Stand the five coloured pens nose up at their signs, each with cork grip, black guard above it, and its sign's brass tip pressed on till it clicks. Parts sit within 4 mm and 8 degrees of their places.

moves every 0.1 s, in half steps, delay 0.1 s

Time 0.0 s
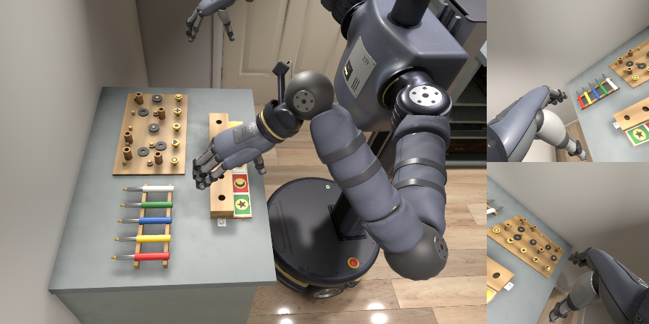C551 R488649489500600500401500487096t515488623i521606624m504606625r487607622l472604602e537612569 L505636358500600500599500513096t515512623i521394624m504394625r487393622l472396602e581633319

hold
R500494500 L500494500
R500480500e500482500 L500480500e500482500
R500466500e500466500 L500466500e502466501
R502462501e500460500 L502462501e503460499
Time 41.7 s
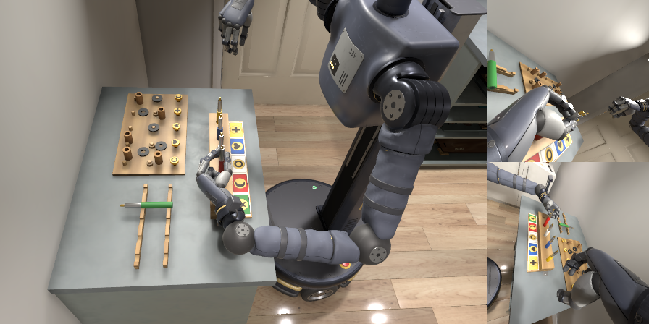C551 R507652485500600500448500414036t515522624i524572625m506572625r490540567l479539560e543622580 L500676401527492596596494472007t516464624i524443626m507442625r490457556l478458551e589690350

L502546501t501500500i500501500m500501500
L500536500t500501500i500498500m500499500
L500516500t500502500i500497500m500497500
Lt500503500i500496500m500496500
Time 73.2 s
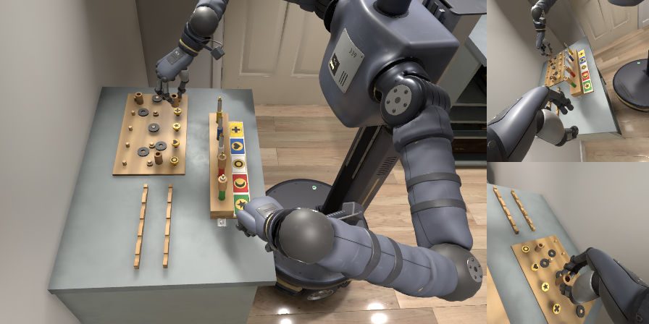C551 R466673450500600500417500444012t514534624i524561625m505561624r490541556l478542551e502625545 L522657336500600500541500409031t515476624i524430625m506430625r490460566l479461560e599643314

R570454435e472476444
R571460433e472478433
R573468430e473478425
R575482428t502515495i498490497m500493497e475482420
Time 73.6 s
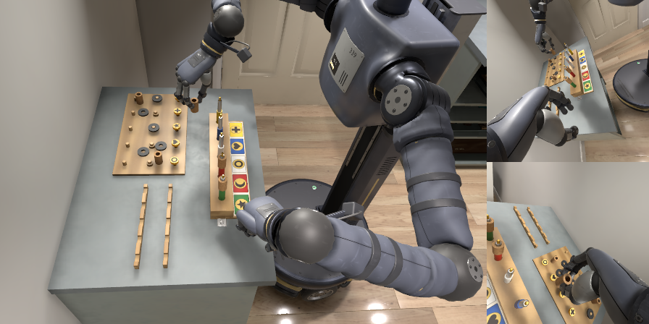C551 R482664435500600500417500444012t515534623i524561625m505561625r490543556l478542551e496620532 L522657336500600499541500409031t515476624i524430625m506430625r490460566l479461560e599643314

R574492430501500498500
R563498443
R546502458
R524502477
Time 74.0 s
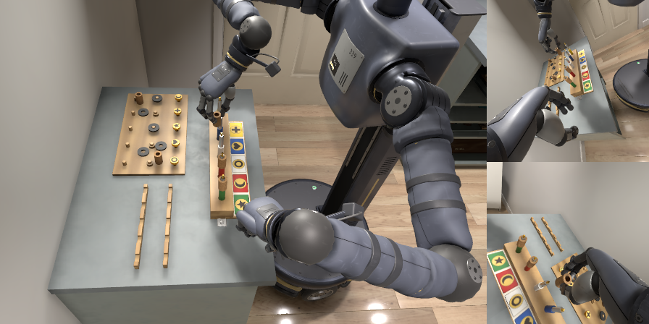C551 R497662421500600501417500444012t515534623i524561625m505561624r490543556l478542551e492617514 L522657335500600500541500409031t515476624i524430625m506430625r490460566l479461560e599643314

hold
Rt502513496m501494498
hold
R502502501t503516494i498489496m500493497
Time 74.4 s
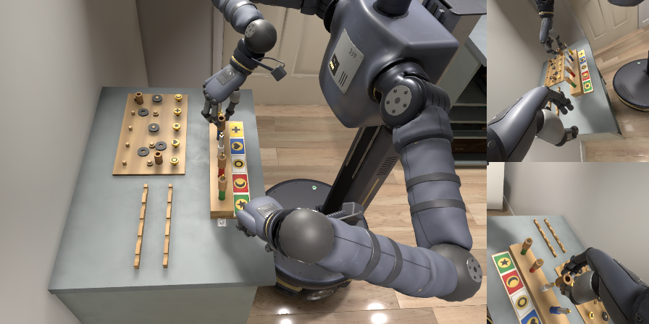C551 R499662420500600500417501444012t515534624i524561625m506561625r490543556l478542551e492617510 L522657336500600500541500409031t515476624i524430625m506430625r490460566l479461560e599643314

R504510501496500505500t503523491i497487495m500489495
R506520502493500508500i497486495
R503526503
R501526503t504523491
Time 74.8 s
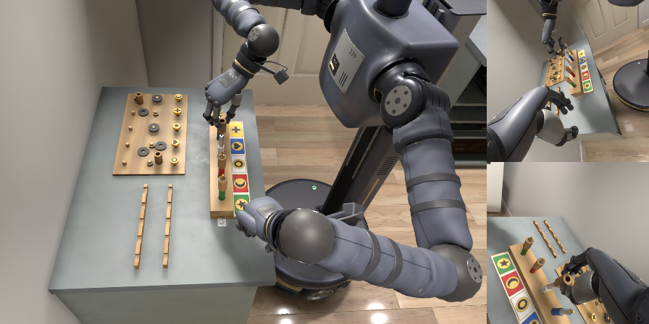C551 R500666420497600497417496444012t514534623i524561625m506561625r490543556l478542551e492619511 L522657335500600500541500409031t515476624i524430625m506430625r490460566l479461560e599643314

R500524500
R500520500
R500522500
R501528503e500514504
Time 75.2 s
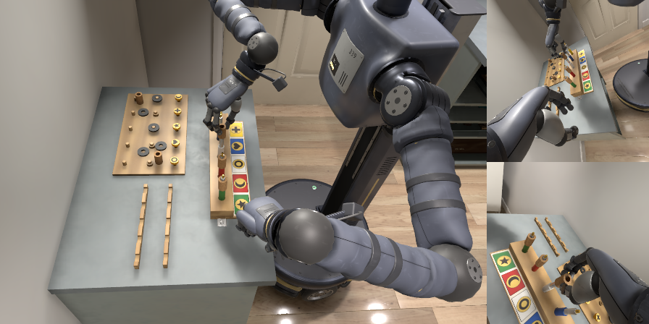C551 R499670420497600497417496444012t515534623i524561625m506561625r490543556l478542551e492623511 L522657335500600500541500409031t515476624i524430625m506430625r490460566l479461560e599643314

R501538503e501516503 Le500500500
R501544503e501524503
R500546500e500524500
R500540500
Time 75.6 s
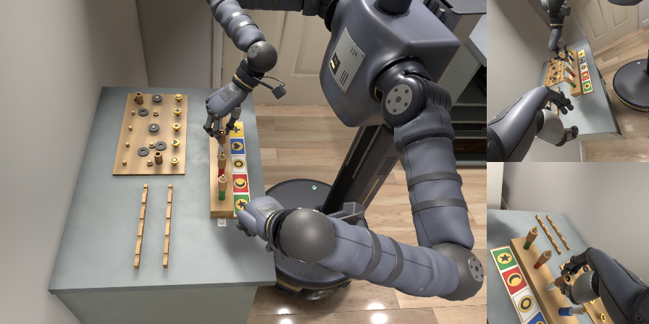C551 R500676420497600496417495444012t515535623i524561625m506561625r490543556l478542551e492626511 L523657336500600500541500409031t515476624i524430625m506430625r490460566l479461560e599643314

R501534503
R501524503
R501518503501500498500
hold
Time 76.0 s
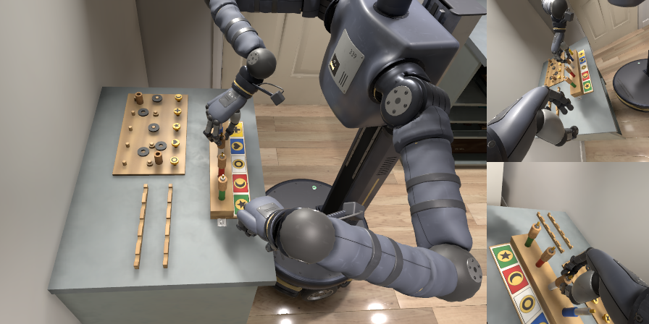C551 R500680420496600496417495444012t515535623i524561625m506561624r490543556l478542551e492628511 L523657336500600499541500409031t515476624i524430625m506430625r490460566l479461560e599643314

hold
hold
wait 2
R501508503t502516494i498489496m500492497
R501502503t501505499i499497499m500498499
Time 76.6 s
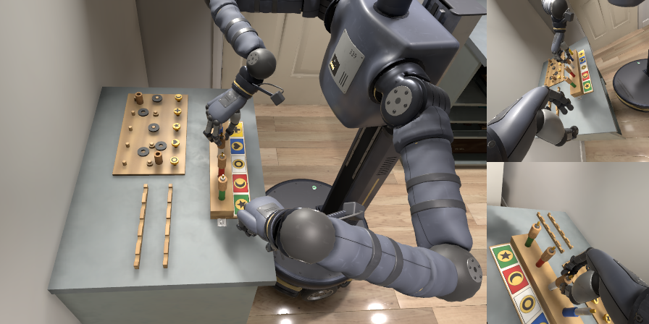C551 R500680420496600496417495444012t515534623i524561625m506561624r490543556l478542551e492629511 L523657336500600500541500409031t515476624i524430625m506430625r490460566l479461560e599643314

R499500502t500499500i500501500m500501500
Rt500498500i500502500m500502500
Rt500497500i500503500m500503500
R500498500t500496500i500504500m500504500
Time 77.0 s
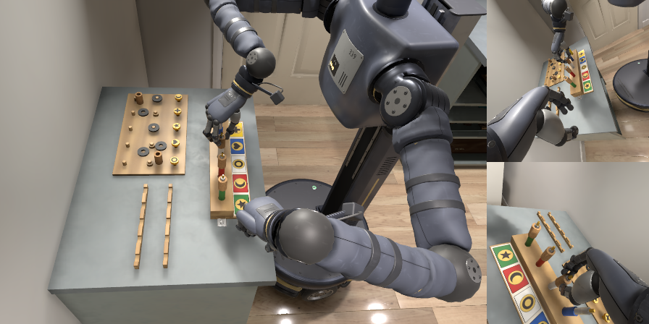C551 R500680420497600497417496444016t515532624i524563626m506563625r490543556l478542551e492628511 L522657336500600500541500409031t515476624i524430625m506430625r490460566l479461560e599643314

R500478500t500490500i499510499m500510500r500499502l500499501
R499454502i499508500m500508501r500498506l501498505
R490444509i500505500m500504500r500499505l500498504
R479446520m500501500r501497504l501499506e501460526
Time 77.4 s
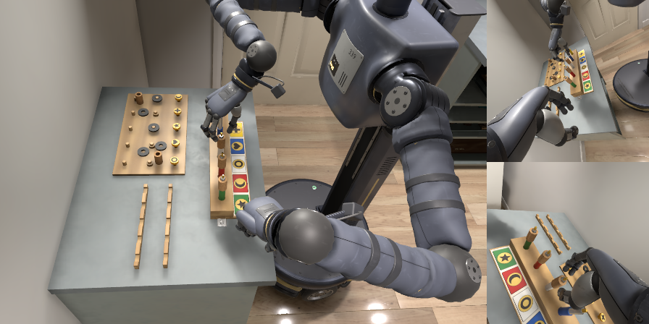C551 R499674420497600497417496444035t515523624i523572625m506572625r490541560l478540554e492626511 L522657335500600500541500409031t515476624i524430625m506430625r490460566l479461560e599643314

R457464539500504500500t500499501r501498504
R437488557501506498500l501499504
R425504565501504498500r500500502l500500502
R423508566501504498500r499501501l500500501
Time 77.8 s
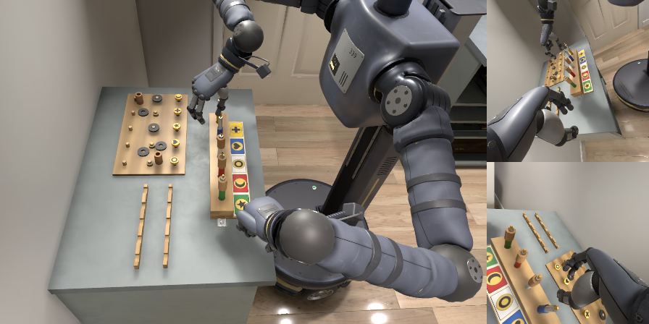C551 R488668430498600497415497447036t515521625i524573625m506573625r491539564l479539559e493620522 L522657335500600500541500409031t515476624i524430625m506430625r490460566l479461560e599643314

R425514565500506500500r499501501
R428518564500506500500r500501501e524504559
R428524564503506499500
R428528564503506499500r500500501
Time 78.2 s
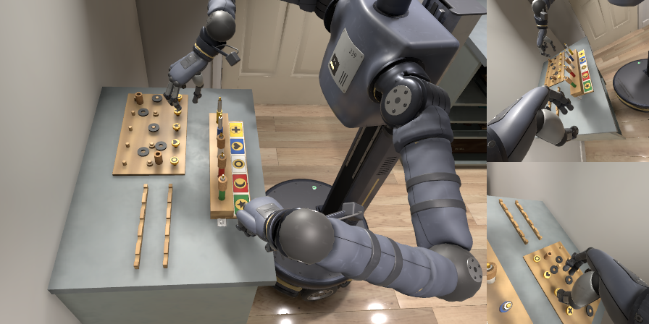C551 R472671444498600498413498450036t515521625i524573625m506573625r490540565l479539560e499622538 L522657336500600500541500409031t515476624i524430625m506430625r490460566l479461560e599643314

R428530564500506500500
R425528565500506500500
R426528563
R429530562500504500500e515504523
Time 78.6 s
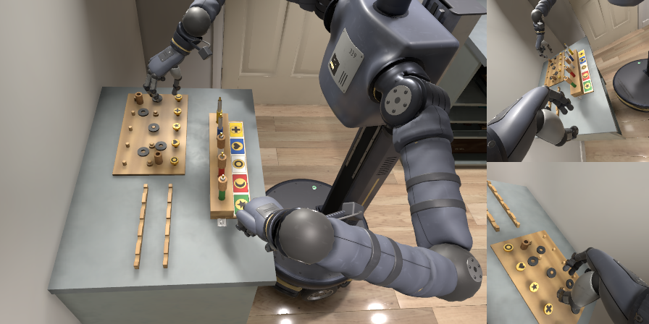C551 R455678459499600499411499454036t515521625i524573625m506573625r490540566l479539560e503625547 L522657336500600500541500409031t515476624i524430625m506430625r490460566l479461560e599643314

R428530564500506500500
R428528564503506499500
R430534563503506499500
R435540556500506500500
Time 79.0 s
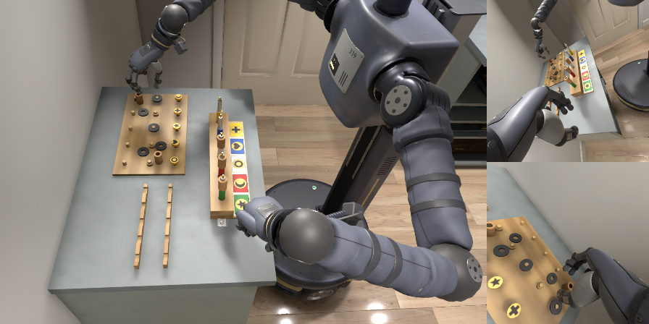C551 R439684473500600500410500457036t515521625i524573625m506573625r490540566l479539560e506626550 L522657336500600500541500409031t515476624i524430625m506430625r490460566l479461560e599643314

R455546538
R478544519
R493526508
R499508502
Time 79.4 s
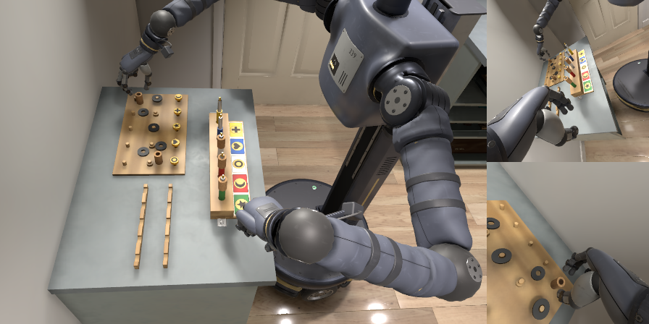C551 R431694480501600499409500459036t515521625i524573625m506573625r490540566l479539560e506631549 L522657336500600500541500409031t515476624i524430625m506430625r490460566l479461560e599643314

hold
hold
R501516498t500505500i500496500m500497500
R503530499502502501500t500511500i500488500m500489500e498506495
R503528499t500508499i500491500m500492500
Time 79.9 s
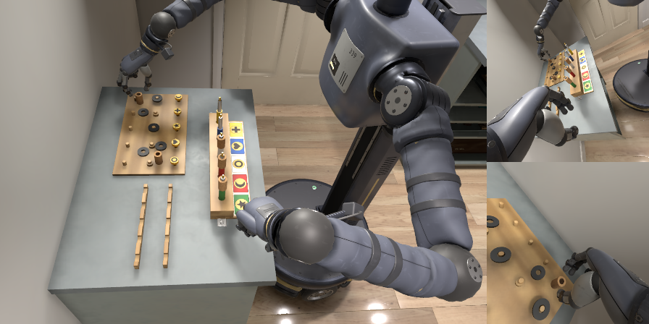C551 R431695480500600500409500459035t515522625i524572625m506572625r490540566l479539560e506632549 L522657336500600500541500409031t515476624i524430625m506430625r490460566l479461560e599643314

R501514498t501508498i499497499m500497499r500500499l500500499
Rt500502500i500497500m500498500r500501500l501500500
Rt500504499i499496499m500497499
R500500500t501512496i499491498m500493498r500501498l500500498
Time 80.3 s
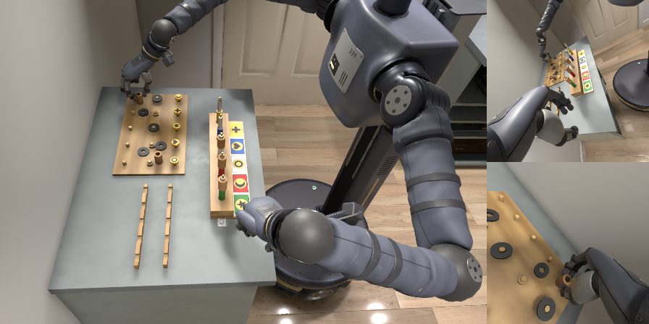C551 R431700480500600500408500460018t515532624i524564625m506565625r490540566l479539559e505633548 L522657336500600500541500409031t515476624i524430625m506430625r490460566l479461560e599643314

Rt503522491i498489496m500490496r500500497l500500497
hold
Rt502520492i498488496m499489496r500500497l501501498
Rr500500497l501501498
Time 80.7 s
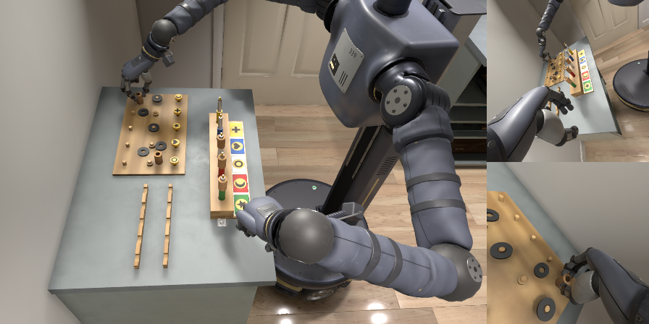C551 R431700480500600500408500460012t516535623i524561625m506563624r490540563l479539557e505633548 L522657336500600500541500409031t515476624i524430625m506430625r490460566l479461560e599643314

R500496500l500500498
R500474500r500500497l500500498
R503448499
R516426491r500501497l500501498
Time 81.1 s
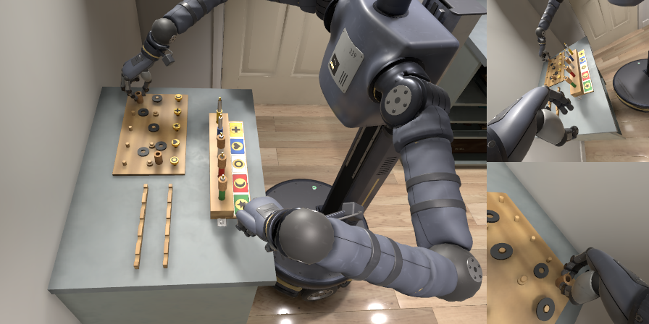C551 R431697480500600500409500460012t516535623i524561625m505562625r490540560l479540554e506632549 L522657336500600500541500409031t515476624i524430625m506430625r490460566l479461560e599643314

R534416479
R557430464e506466513
R575450452t501519493i498489496r499501498l500501498
R583460446
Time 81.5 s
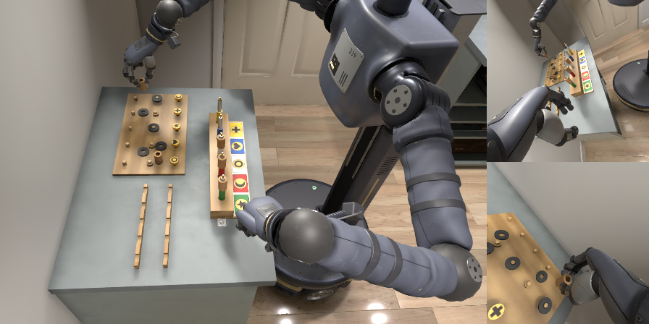C551 R438681475500600500408500460012t516535623i524561625m505562625r490541557l478541552e507625551 L522657336500600500541500409031t515476624i524430625m506430625r490460566l479461560e599643314

R586464445
R586464445t501518494r500501499
R584462445
R584464445e482478474
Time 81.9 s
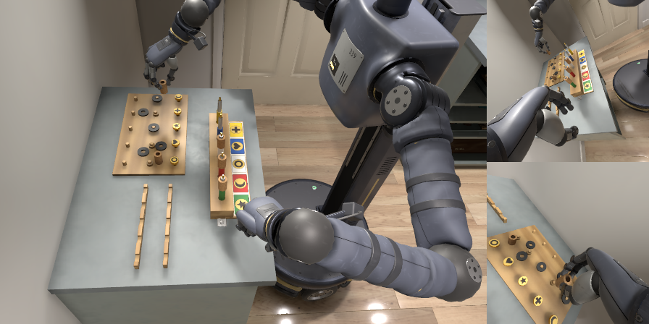C551 R457673463499600500408499460012t515534623i524561625m505562625r490542556l478542551e506622550 L522657336500600500541500409031t515476624i524430625m506430625r490460566l479461560e599643314

R586464445t501518493i498491497m501491496r500501500e479476466
R586468445499498497500t501517494m501492496e477478455
R586472443t500516494i498492497
R586482443
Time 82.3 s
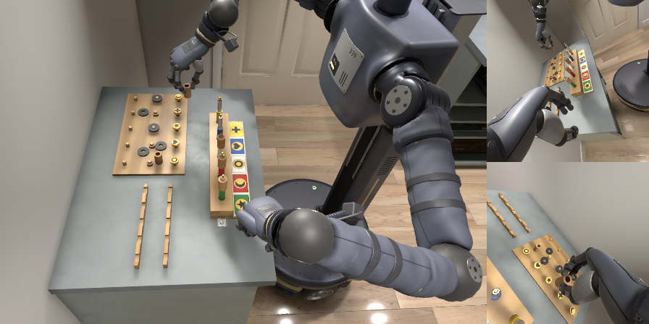C551 R476665451500600500409500459012t515534623i524561625m506562625r490543556l478542551e501618543 L522657336500600499541500409031t515476624i524430625m506430625r490460566l479461560e599643314

R584492445
R572498453t501517493i499491497m499490496
R554502465t502519493i499490497
R528502483t502520492m500489495
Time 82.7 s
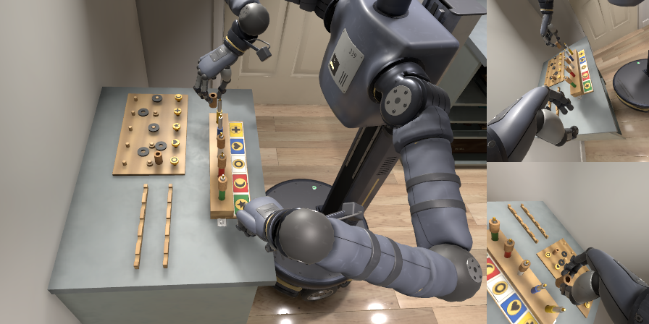C551 R494662439500600500409500459013t514534623i524560625m506562624r490543556l478542551e495616528 L522657335500600500541500409031t515476624i524430625m506430625r490460566l479461560e599643314

Ri498490496
hold
R500500500t502519493
Rt502521492i497490496
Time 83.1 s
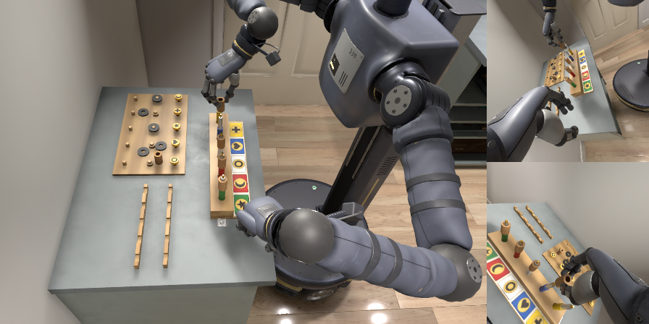C551 R498662437500600500409500459012t515534623i524560625m507562624r490543556l478542551e494615525 L522657336500600500541500409031t515476624i524430625m506430625r490460566l479461560e599643314

R503508499499500504500t503522491i497489496m499488495
R504518500499500508500t503523491
R504526501e498506499
R502528501499500502500
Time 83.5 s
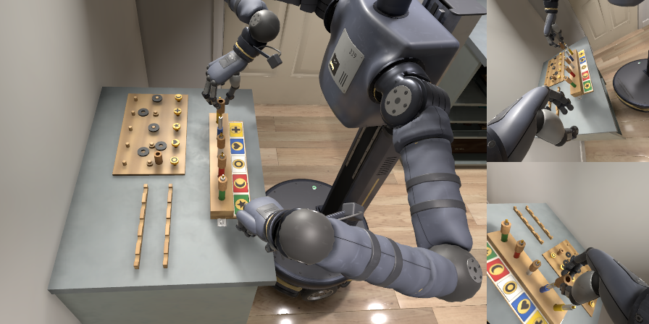C551 R498664437497600499409497459012t515534623i524560625m506562625r490543556l478542551e494617524 L522657335500600500541500409031t515476624i524430625m506430625r490460566l479461560e599643314

R500522500
R500520500
R499524502
R499528502
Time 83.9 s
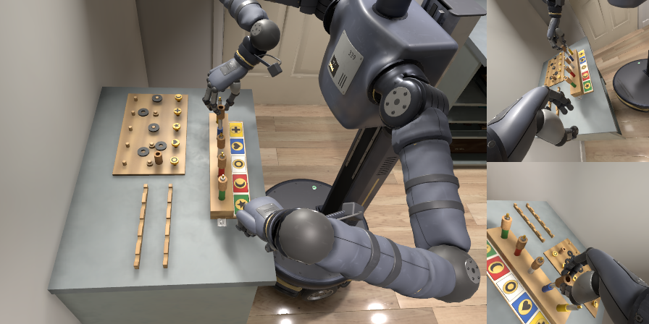C551 R498670437497600499409496459012t515534623i524560625m506562625r490543556l478542551e494619524 L522657335500600500541500409031t515476624i524430625m506430625r490460566l479461560e599644314

R501536503
R499544502
R499544502
R499540502
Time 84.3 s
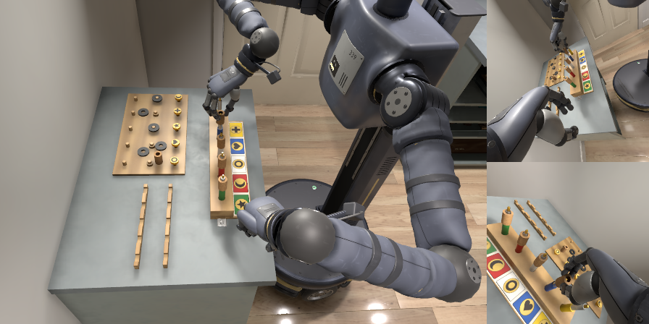C551 R498676437496600498409496459012t515535623i524560625m506562625r490543556l478542551e494623524 L523657335500600500541500409031t515476624i524430625m506430625r490460566l479461560e599644314

R501532503
R501526503
hold
hold
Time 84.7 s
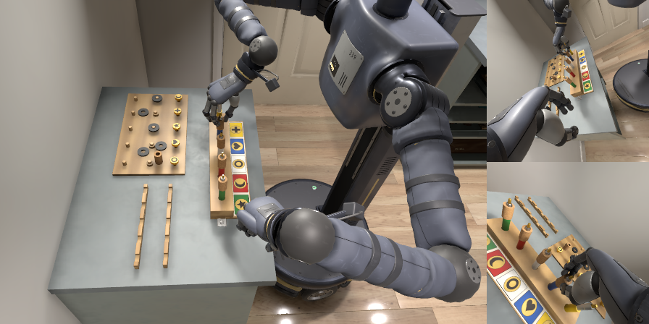C551 R498680437496600498409495459012t515534623i524560625m506562624r490543556l478542551e494626524 L523657336500600500541500409031t515476624i524430625m506430625r490460566l479461560e599644314

hold
R499508502t502512496i499494498m500494497
R501502503t500501500i500499500m500499500
R500500500t500499500i500501500m500501500
R500502500t500498500i500503500m500503500
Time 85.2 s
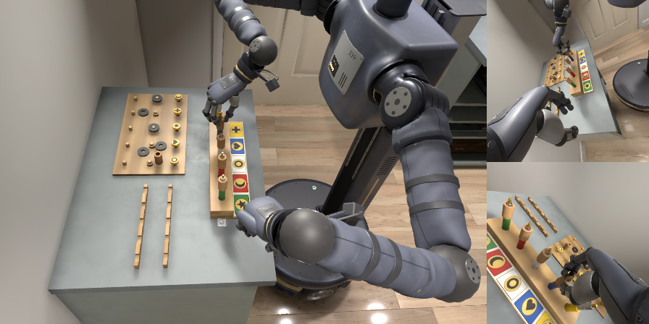C551 R498680437496600499409496459014t514533624i524561625m506563624r490543556l478542551e494626524 L522657336500600500541500409031t515476624i524430625m506430625r490460566l479461560e599644314

Rt500497500i500504500m500504500
R501496503t500491500i500509500m500508500r500499502l500499501
R499476502t500491501i500508501m500508501r500496504l501497503
R498454499m500505501r500499505l500499504
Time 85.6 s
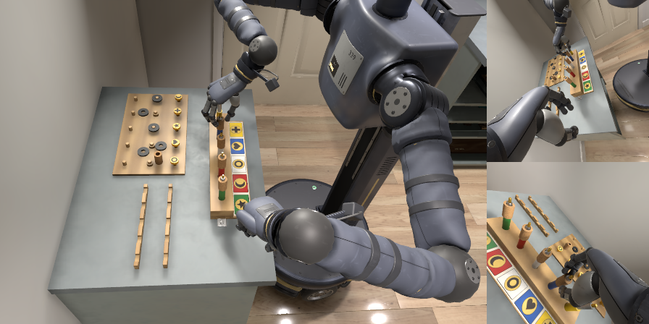C551 R499679437497600499409497459027t514527624i524568625m506569624r490542557l478541551e494626524 L522657336500600500541500409031t515476624i524430625m506430625r490460566l479461560e599644314

R493444497500504500500t501496500r500499503l500499503
R486446492500510500500t501498500i500501500r500501505l501500505
R467466485500518500500e495474479
R450488479501528498500l501500504
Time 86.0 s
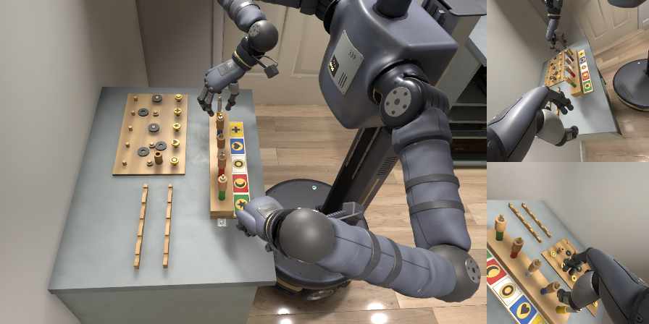C551 R496668436496600499407496464036t515522624i524572626m506573625r490541563l479539557e494620523 L523657336500600499541500409031t515476624i524430625m506430625r490460566l479461560e599644314

R443502476501534498500r500500502l500500502
R440508472498536499500
R440516472500536500500r500499501
R441524475500536500500r500499501
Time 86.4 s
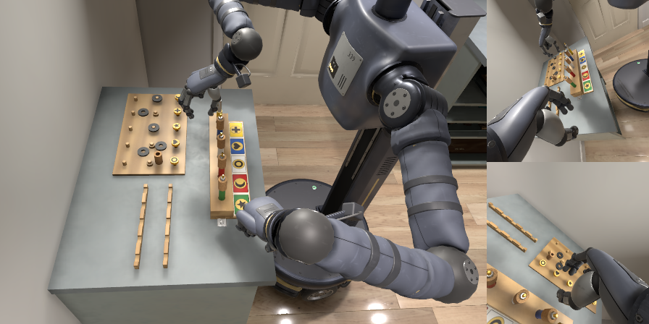C551 R483669430498600499401498489036t515521624i524572626m506573625r490541565l479539559e492620514 L522657335500600500541500409031t515476624i524430625m506430625r490460566l479461560e598644314

R441536475500536500500e495514451
R439542474500534500500
R440544472500534500500
R442546473498536499500
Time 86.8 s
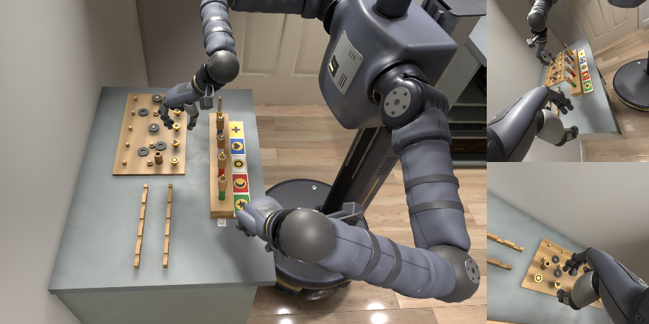C551 R469677424499600501401499517036t515521624i524572626m506573625r490540566l479539560e491623502 L522657335500600499541500409031t515476624i524430625m506430625r490460566l479461560e599644314

R441552475498536499500
R443556476500532500500
R462556483500522500500
R481550493500512500500e508520473
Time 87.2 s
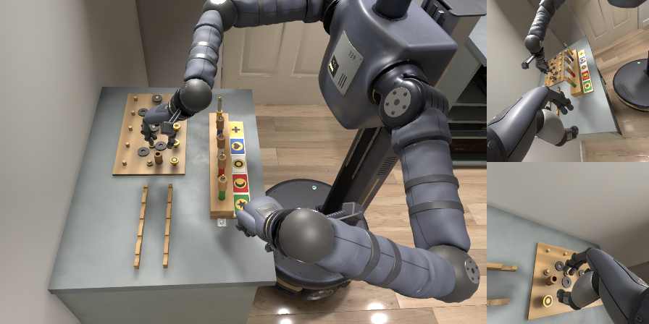C551 R457689419500600501409500541036t515521624i524572626m506573625r490540566l479539560e493631489 L522657335500600499541500409031t515476624i524430625m506430625r490460566l479461560e599644314

R492530499
hold
hold
hold
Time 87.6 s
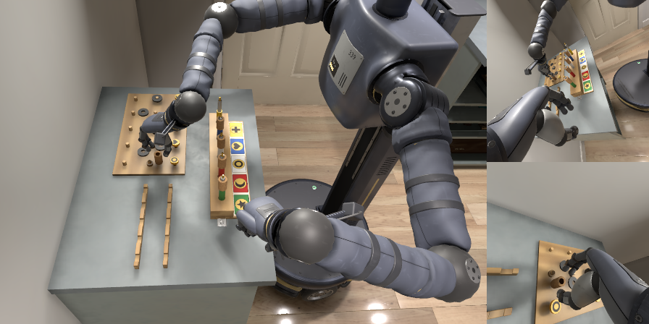C551 R456694418500600500410500544036t515521624i524572626m506573625r490540566l479539560e494634485 L522657336500600499541500409031t515476624i524430625m506430625r490460566l479461560e599644314

hold
hold
R500516500t500508500i500491500m500491500
R500532500497500501500t500502500i499498500m500499500
R500530500t501510498i499494498m500495498r500500498l500500499
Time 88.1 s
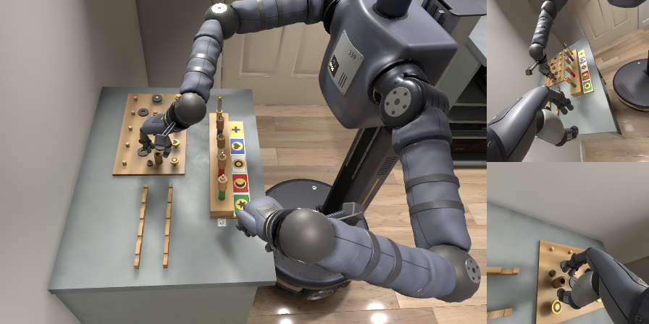C551 R455696418500600500410500544028t515525624i524568626m506568626r490540566l479539560e495634485 L522657336500600500541500409031t515476624i524430625m506430625r490460566l479461560e599644314

R500516500t500504500i500494500m500494500r499500500l500499500
R500506500t500502500i500496500m500496500r500500501
Rt499501501i500497501m500496501r500500501l500500501
Rt499502501i500498500m500497500
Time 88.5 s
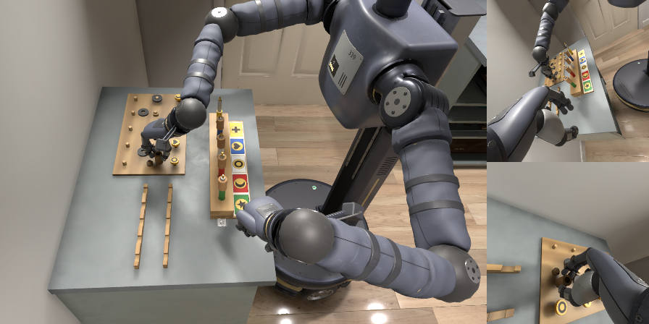C551 R455700418500600499410500544019t515529624i524563625m506564625r490540566l478539560e495637485 L522657335500600500541500409031t515476624i524430625m506430625r490460566l479461560e599644314

Rt500503500
Rt501505499i500496499m500497499r500500499l501500499
Rt501514495i499493497m500494497r500500497l501500497
Rm500493497
R500494500i499493498m500493497r500500497l501500497
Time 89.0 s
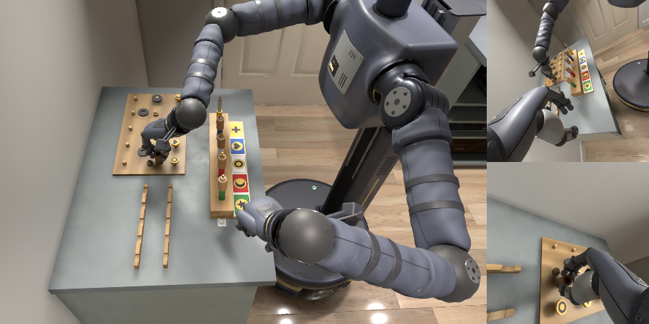C551 R455700418500600499410500544014t515532624i524560625m506562625r490540565l479539559e495637485 L522657335500600500541500409031t515476624i524430625m506430625r490460566l479461560e599644314

R500474500t501514496i499492498m500492497r500500497l501501497
R503448503500498500500t501515496i498491498m500491497r500500497
R513422511500492500500r500500497l500500498
R527410525500486500500t501514496i498493498m500492497r500500497l500500498e486448548
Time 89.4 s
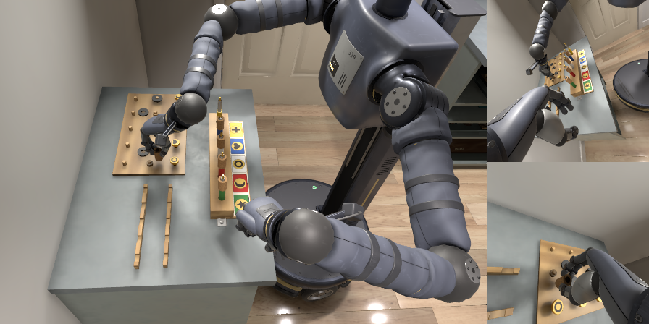C551 R456694418499600499410500543013t515532624i524559625m506561625r490540561l479540555e494634486 L522657335500600500541500409031t515476624i524430625m506430625r490460566l479461560e599644314

R546418542500476500500t501512496i499494498m500494497l500500498e486446570
R563434554501466498500t501510497i499495498m500495498r500501498l500501498
R569442561501462498500t501508497i499496498m500496498r500501498
R569446561501462498500t500507498i499497499l500501499
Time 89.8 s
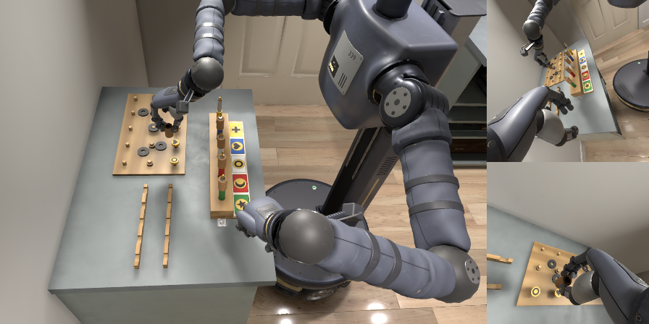C551 R465676426499600499404500527013t515532624i524559625m506561625r490540558l479540553e491624501 L522657335500600500541500409031t515476624i524430625m506430625r490460566l479461560e599644314

R567448560501462498500r499501499l500501499
R567454558503462499500t501512497i499495499m499494498r499502499
R563466554503462499500t501515496i499493498m499493497e517480582
R558480550501462496500e522484575
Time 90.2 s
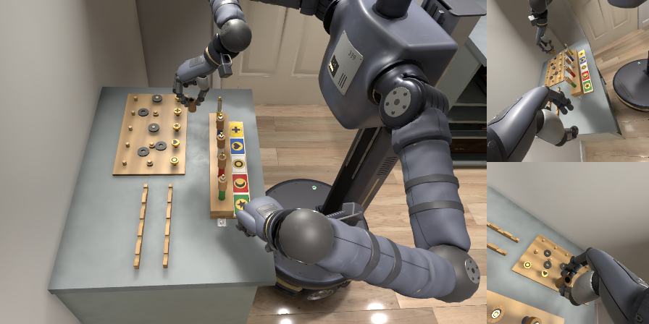C551 R480665440499600500400499498014t515532624i524560625m506561625r490542557l478541551e493619521 L522657335500600500541500409031t515476624i524430625m506430625r490460566l479461560e599644314

R552490544501464498500t501512496
R545498539501468498500t500510497i499494498m500495498
R542504536501480498500t500508498i499495499
R537504532501490498500t500507498m500496498
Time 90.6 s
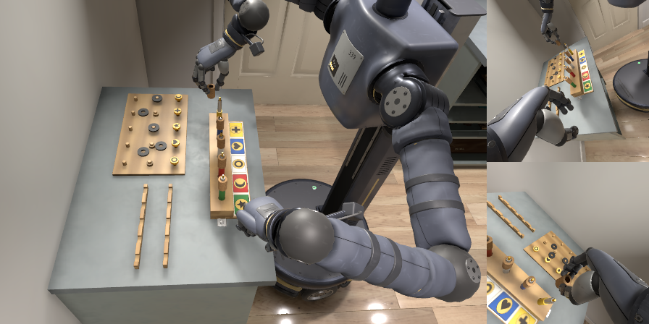C551 R492662450500600500404500471013t515532624i524559625m506561625r490542556l478542551e498617536 L522657336500600500541500409031t515476624i524430625m506430625r490460566l479461560e599644314

R522502519i499496498
Rt500506499i499497499m500497499
Rt500505499i499498499r500500501l500500501
Rt501508498i499497499
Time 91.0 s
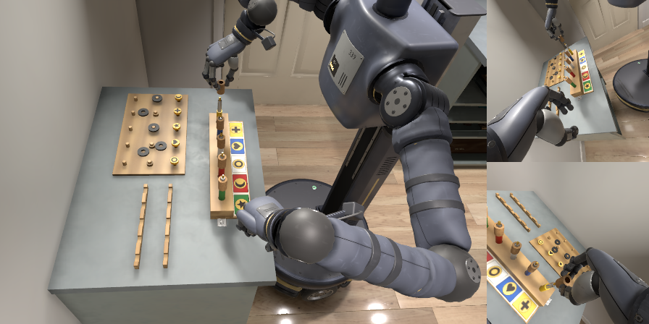C551 R497662455500600500406500467014t515531624i524559625m506561625r490542556l478542551e501618541 L523657336500600500541500409031t515476624i524430625m506430625r490460566l479461560e599644314

Rt501507498
Rt500506498
R500504500498500499500t501512496i499494498m500494497r500500501
R499514497494500500500t502521492i498489496m500489495
